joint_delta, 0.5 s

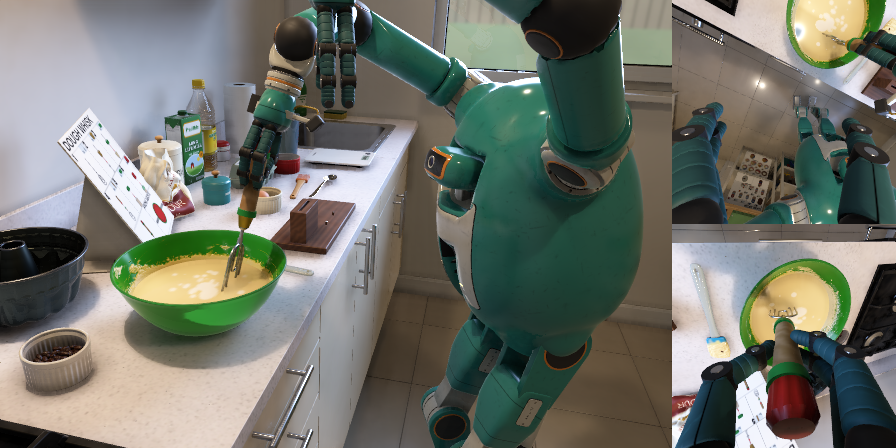R joints 127 30 -93 77 108 -67 5, 518 93 223, 31 19 -93, 34 89 30, 14, tips 0 -16 144, 12 15 145, -12 16 146. L joints 135 73 -88 79 122 -115 129, 423 278 401, 0 0 -100, 0 -100 0, 126, tips 0 75 145, 12 -74 147, -12 -74 147. Torso joints 481. Base. Camera 522 978 497, -15 -92 -37, -99 15 2

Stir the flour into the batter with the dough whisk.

R460426511270522458339486t500525487i500480491m500478491 L504502501502500498502500 T499 B500500500
